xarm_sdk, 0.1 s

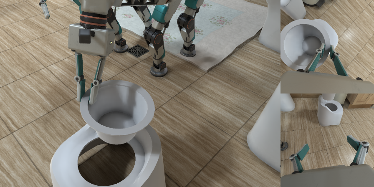R 510 -32 374, 29 70 -65, 95 -13 28, 144. L 723 424 384, 38 17 -91, 52 -85 5, 21. Camera 948 858 823, -51 -53 -68, -72 69 1
right.set_servo_cartesian([509.8, -32.2, 373.6, 156.5, -44.7, 99.2])
right.set_gripper_position(849)
left.set_servo_cartesian([723.5, 423.5, 383.8, 176.7, -24.3, 32.6])
left.set_gripper_position(127)

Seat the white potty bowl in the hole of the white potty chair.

right.set_servo_cartesian([509.8, -32.1, 373.5, 156.6, -44.7, 99.2])
right.set_gripper_position(850)
left.set_servo_cartesian([764.5, 424.4, 340.8, 176.3, -24.9, 30.2])
left.set_gripper_position(0)
